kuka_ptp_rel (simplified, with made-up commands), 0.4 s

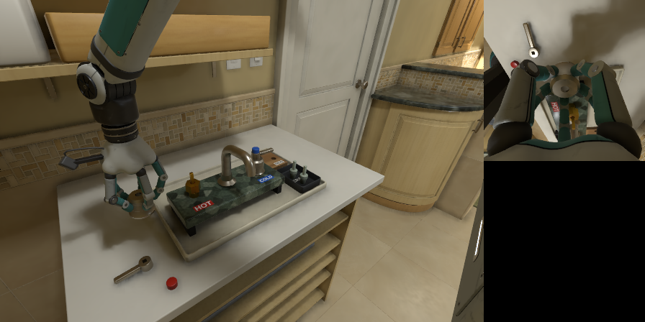R joints -19 57 78 0 45 90, 661 212 128, 1 0 -100, 34 -94 0, 44, tips 0 -29 146, 29 -9 147, 18 25 146, -17 24 146, -28 -9 147. Torso joints 861. Base. Camera 205 346 469, 61 -61 -51, -71 -71 0

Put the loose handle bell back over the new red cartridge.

PTP_REL {A1 5.49, A2 -9.66, A3 7.97, A4 0.43, A5 1.92, A6 -6.88}
GRIP(29.1)
